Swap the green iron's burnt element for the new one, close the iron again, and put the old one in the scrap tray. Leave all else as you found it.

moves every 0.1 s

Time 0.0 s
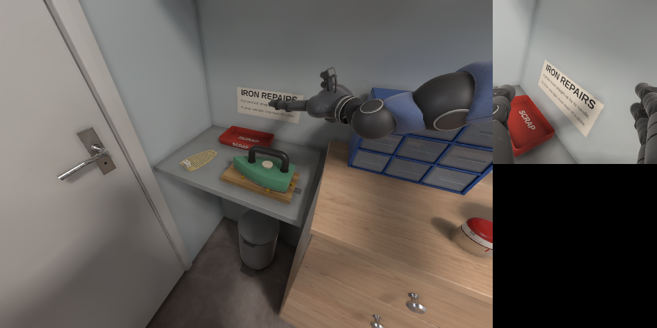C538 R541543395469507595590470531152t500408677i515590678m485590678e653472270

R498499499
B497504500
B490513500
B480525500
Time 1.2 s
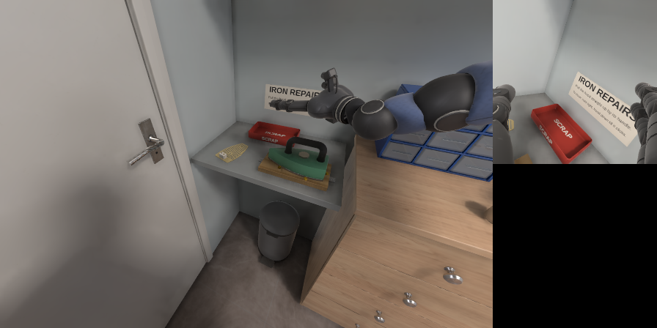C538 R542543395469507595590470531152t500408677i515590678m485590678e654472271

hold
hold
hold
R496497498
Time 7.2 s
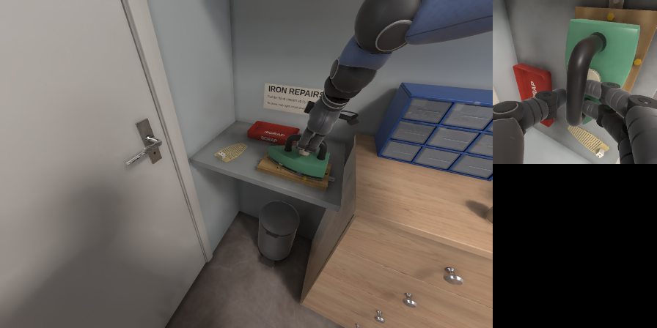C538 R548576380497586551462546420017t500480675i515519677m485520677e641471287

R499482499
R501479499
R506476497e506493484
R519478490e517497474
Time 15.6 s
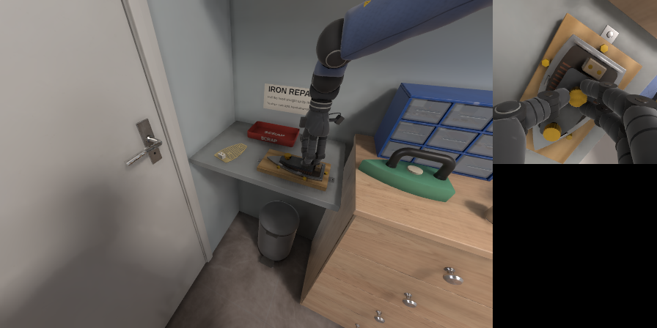C538 R552596380500600499506499400011t500482676i515516677m485517677e612459299

R496499500501451500500i500476489e486489496
R497499500500450500500e485489496
R497499499500449500500
R497499499500449501500e484488495
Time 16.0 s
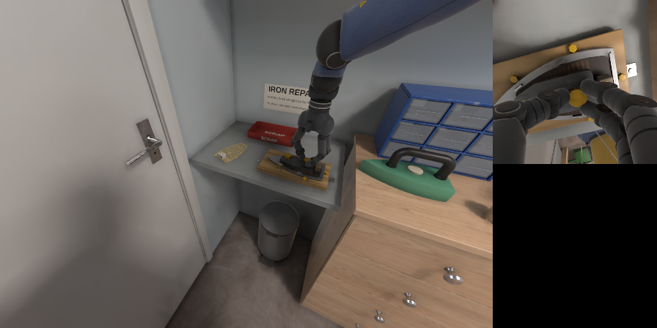C538 R552596380500600500572499431011t500483675i515516677m485517677e606454297

R497499499500448501500
R497499498501448500500
R498499498501448500500e483489495
R498499498500448501500
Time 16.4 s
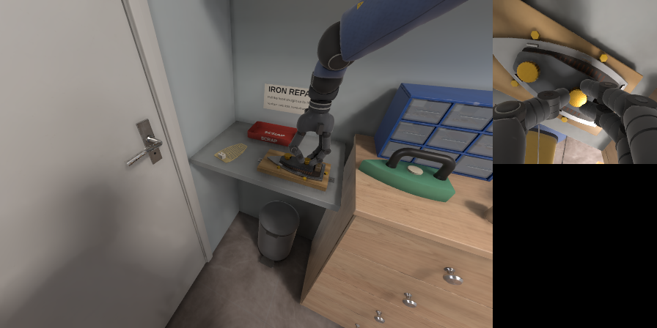C538 R552596379500600500599500511011t500483675i515516677m485517678e598448294

R499498498500449501500e481491496
R499499499500450500500t500528486i500477490m500476489
R499499499500462500500t500514494i500489496m500488496
R499498499500479501500t500500499i500500501m500500501e504503502
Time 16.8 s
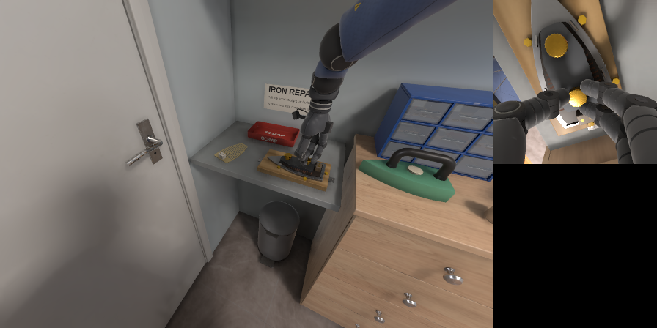C538 R552596379500600500574500568012t500482676i515517678m485517678e590444292

R498496500500505500500t500499500i500502500m500502500e530515507
R498492501500531500500t500498500i500502500m500503500e550528512
R498491501500546500500t500497500i500503499m500503499e544526511
R499494500500550500500t500495500i500505500m500503499e527519509
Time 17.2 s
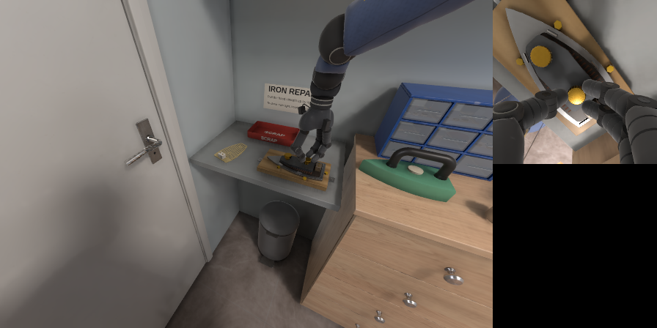C538 R552593379500600500593500536018t500480676i515519678m485521678e605452294

R497497500500550499500e518515509
R498499500500550499500
R499500501500550500500t500498501i500502500e515515509
R500500501500549500500
